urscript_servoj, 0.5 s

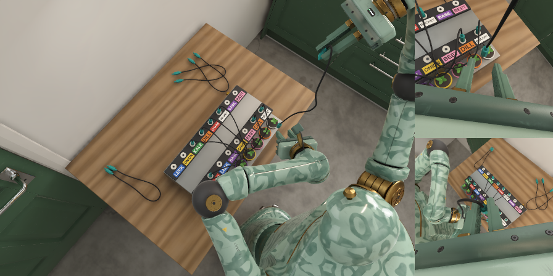R joints 149 37 -75 56 -97 135 -75, 477 -206 536, 19 67 -71, 96 -28 0, 12. L joints 122 -5 -84 112 -147 101 59, 409 -162 199, 60 -38 -71, -53 -85 1, 30. Torso joints 224. Base. Camera 364 261 1030, 22 -24 -95, -63 -77 5
servoj([2.5957, 0.6401, -1.3024, 0.9719, -1.6994, 2.3627, -1.3032]) # right
rq_move(226) # right
servoj([2.1378, -0.0897, -1.4727, 1.9541, -2.5701, 1.7635, 1.0247]) # left
rq_move(185) # left
set_torso([0.224])
set_base([0.000, 0.000, 0.0000])

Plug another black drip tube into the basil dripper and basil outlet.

servoj([2.5992, 0.6379, -1.3041, 0.9672, -1.7004, 2.3658, -1.3062]) # right
rq_move(254) # right
servoj([2.1105, -0.1193, -1.5333, 1.8162, -2.5536, 1.6357, 1.0077]) # left
set_torso([0.223])
set_base([0.000, 0.000, 0.0002])
